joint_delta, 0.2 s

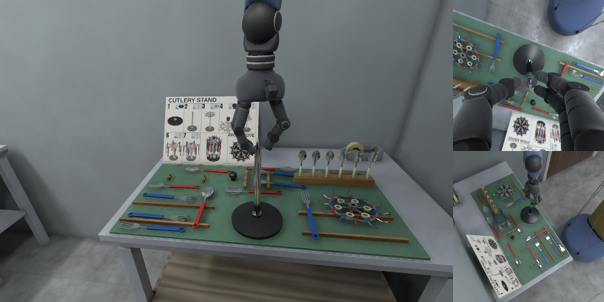R joints 94 54 -114 121 -71 -8 49, 608 -309 260, 0 0 -100, -27 96 0, 23, tips 0 -24 176, 15 21 178, -15 22 178. Torso joints 905. Base. Camera 76 -320 504, 88 16 -44, 15 -99 -5

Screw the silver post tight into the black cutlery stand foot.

R509497484499510501260499t500500500i500497499m500500500 T502
